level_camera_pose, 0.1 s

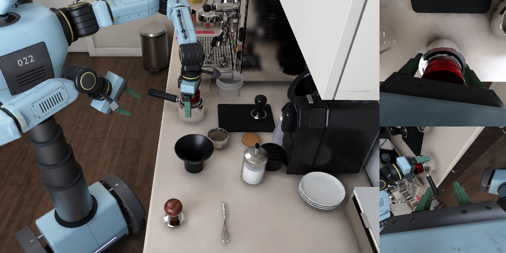R -193 651 838, 49 75 44, -48 66 -58, 51. L -5 764 970, 0 100 -1, -24 -1 -97, 94. Camera 1721, -1 67 75, 100 2 0
R452663460549575544452566442051 L499691493500600499476499403094

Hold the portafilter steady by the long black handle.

R454668468557563553462577449051 L498691491500600499484499401084
